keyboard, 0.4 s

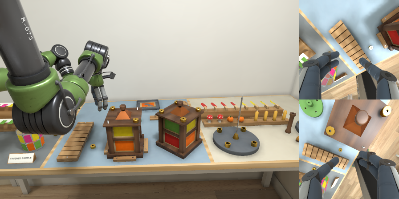R -227 383 797, 3 100 -5, 52 -6 -85, 48, tips 0 -33 145, 12 32 146, -12 32 146. L -379 426 905, -3 100 3, 74 5 -67, 48, tips 0 33 145, 12 -32 146, -12 -32 146. Base. Camera 624, -2 42 91, 100 4 0

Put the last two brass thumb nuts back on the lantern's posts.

R> a39 f82 w11 q1 L> a79 f52 w14 q8 x1
